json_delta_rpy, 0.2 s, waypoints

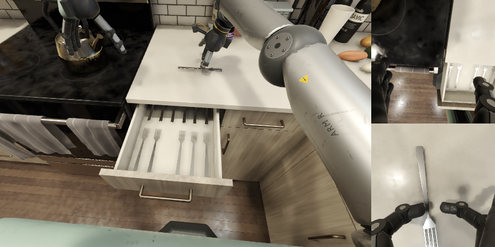R 771 -9 170, 11 35 -93, 99 -5 10, 20, tips 0 -20 129, 23 99 132, 0 17 130, -23 99 132. L 594 314 313, 0 0 -100, 0 -100 0, 126, tips 0 76 145, 23 -74 147, 0 -74 147, -23 -74 147. Camera 131 8 572, 61 5 -79, 8 -100 0

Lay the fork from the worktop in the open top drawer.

{"right": {"position": {"x": -2.3, "y": -2.0, "z": -4.6}, "rotation": {"roll": 0.0, "pitch": 0.1, "yaw": 0.2}, "thumb": {"thumb_x": 0.0, "thumb_y": 0.0, "thumb_z": -0.9}, "index": {"index_x": 0.0, "index_y": 3.5, "index_z": -3.4}, "middle": {"middle_x": 0.0, "middle_y": 0.3, "middle_z": 0.1}, "ring": {"ring_x": 0.0, "ring_y": 3.5, "ring_z": -3.4}}, "left": {"position": {"x": 0.1, "y": -0.2, "z": 0.0}, "rotation": {"roll": 0.1, "pitch": -0.1, "yaw": 0.0}}}
